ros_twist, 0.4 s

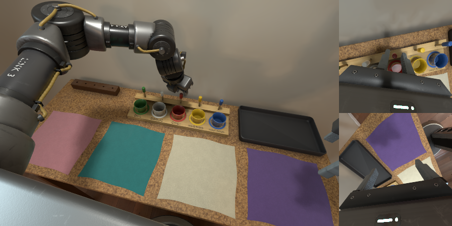R 396 -306 1072, 0 -1 -100, -93 36 0, 103. L 634 110 959, 39 -15 -91, -36 -93 0, 31. Base. Head 16 51. Camera 123 21 1445, 61 17 -78, 27 -96 0

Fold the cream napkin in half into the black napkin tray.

right_twist: {linear: {x: -0.007, y: 0.044, z: -0.040}, angular: {x: 0.01, y: -0.01, z: -0.70}}
right_gripper: {position: 0.098}
left_twist: {linear: {x: -0.029, y: -0.005, z: 0.051}, angular: {x: 0.04, y: 0.03, z: -0.12}}
left_gripper: {position: 0.034}
cmd_vel: {linear: {x: 0.000, y: 0.000}, angular: {z: 0.000}}
head: {pan: 0.00, tilt: 0.00}
